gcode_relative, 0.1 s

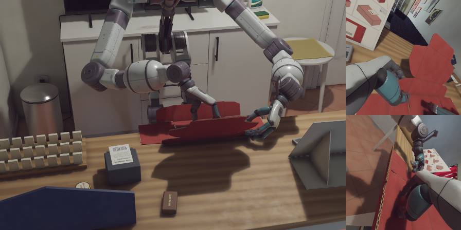R 760 15 805, 40 -11 -91, 40 91 7, 38, tips 21 29 153, 30 88 155, 6 87 154. L 852 178 831, -12 -89 -44, -96 0 26, 38, tips 21 -29 153, 29 -88 155, 6 -87 154. Base. Camera 2344 -413 1902, -83 15 -54, 18 98 0

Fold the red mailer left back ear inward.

T1 G91 G1 X0.0 Y0.0 Z0.0 A0.0 B0.0 C0.0 S44.0
T1 M100 (thumb) -1.2 0.5 0.2
T2 G91 G1 X-10.1 Y-2.2 Z6.8 A0.5 B-1.0 C-0.5 S37.5
